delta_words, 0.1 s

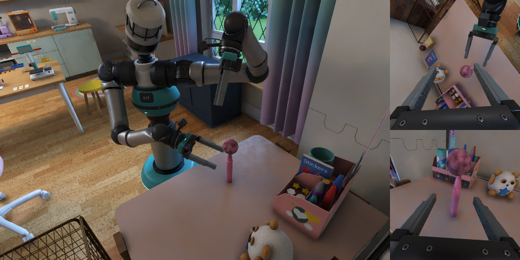R 33 540 571, 89 26 -39, -40 -1 -92, 80. L 44 329 590, -28 83 -48, -4 49 87, 80. Camera 645, -5 59 81, 100 8 0

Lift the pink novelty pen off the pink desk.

R right 9 down 14 near 5 tipaway 0 L left 2 up 1 near 1 cw 1 tipright 1
